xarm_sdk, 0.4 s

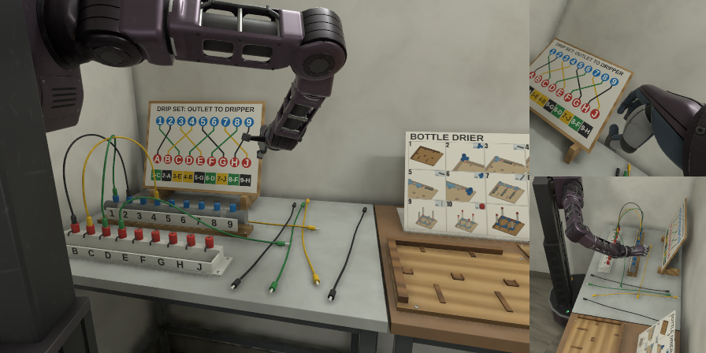R 476 -374 230, 59 30 -75, 80 -8 60, 12, tips 14 22 91, 14 56 92, 5 37 63, -8 34 56, -17 33 50. Base. Camera -485 -382 420, 96 -1 -27, -1 -100 -1
arm.set_servo_cartesian([475.7, -374.0, 230.3, 141.2, -16.7, 97.2])
arm.set_gripper_position(125)
arm.move_thumb(14.1, 22.1, 90.8)
arm.move_index(14.4, 56.4, 91.5)
arm.move_middle(5.2, 36.6, 62.8)
arm.move_ring(-7.9, 33.7, 55.9)
arm.move_little(-17.5, 33.2, 49.7)
base.move(0.0, 0.0, 0.0)

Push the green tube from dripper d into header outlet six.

arm.set_servo_cartesian([429.6, -329.4, 167.2, 159.6, -18.1, 103.0])
arm.set_gripper_position(122)
arm.move_thumb(14.2, 22.0, 90.8)
arm.move_index(14.5, 56.0, 91.2)
arm.move_middle(5.2, 36.7, 62.9)
arm.move_ring(-8.3, 33.8, 56.3)
arm.move_little(-18.0, 33.2, 48.8)
